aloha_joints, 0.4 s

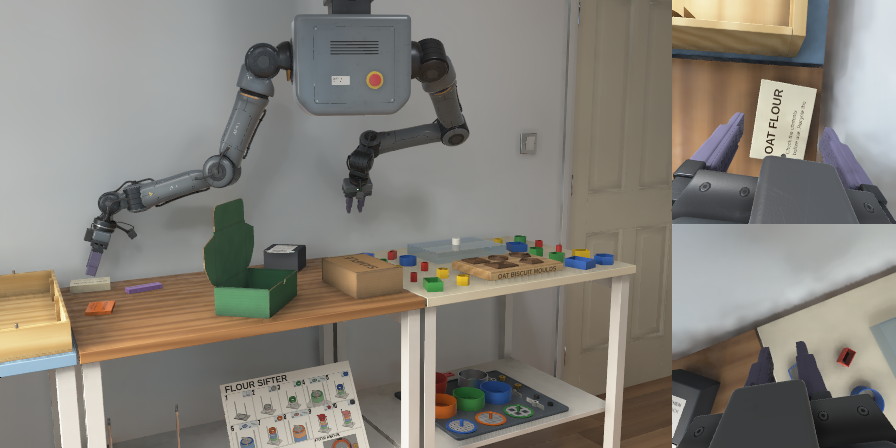R joints 48 31 -93 116 -58 -75 145, 371 -69 189, 56 3 -83, 11 -99 3, 30. L joints 4 17 73 62 17 -61 11, 134 784 65, -7 33 -94, 98 20 0, 94. Torso joints 687. Base. Camera -1943 304 515, 98 -13 -16, -13 -99 -2
[0.077, 0.302, 1.270, 1.077, 0.301, -1.060, 0.198, 1.00, 0.839, 0.536, -1.626, 2.016, -1.014, -1.314, 2.523, 0.32, 0.687, 0.000, 0.000, 0.000]

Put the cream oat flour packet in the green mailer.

[0.100, 0.341, 1.288, 0.927, 0.269, -0.951, 0.216, 1.00, 0.839, 0.536, -1.626, 2.016, -1.014, -1.314, 2.523, 0.32, 0.687, 0.000, 0.000, 0.000]
